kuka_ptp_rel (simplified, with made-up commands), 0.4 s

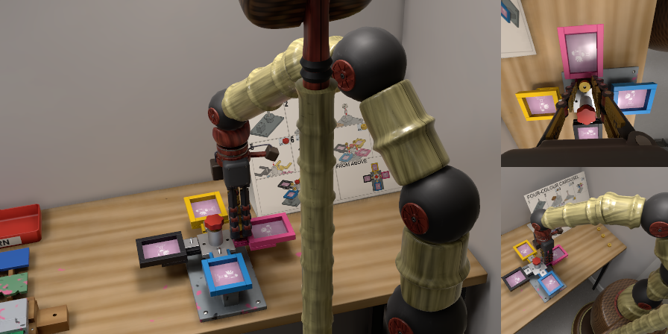R joints -33 -1 30 96 0 54 -62, 457 273 107, 0 -1 -100, -100 -9 0, 32. Torso joints 121. Camera -799 341 1059, 84 -7 -54, -11 -99 -5

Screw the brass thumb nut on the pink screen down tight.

PTP_REL {A1 0.16, A2 0.22, A3 -0.16, A4 -0.06, A5 0.35, A6 0.06, A7 -50.93}
GRIP(17.7)
